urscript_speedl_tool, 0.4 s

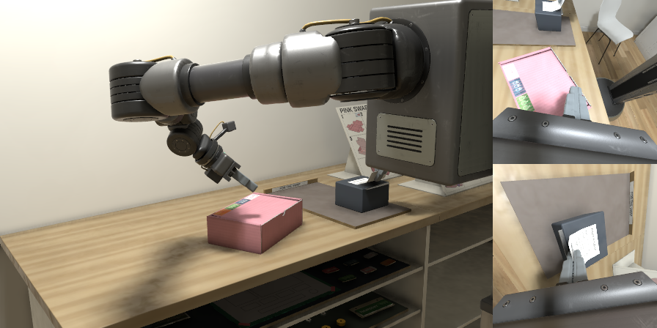R 373 378 1441, -29 87 41, -50 -50 71, 0. L 4 334 1206, 72 66 22, 29 0 -96, 0. Base. Camera 492, -1 23 97, 100 3 0

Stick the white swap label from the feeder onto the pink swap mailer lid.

speedl(in_tool([0.002, 0.111, -0.085, 0.28, 0.00, 0.00]), a=5) # right
rq_move(255) # right
speedl(in_tool([0.000, 0.000, 0.000, 0.00, 0.00, 0.00]), a=5) # left
rq_move(255) # left
set_base([0.000, 0.000, 0.000])
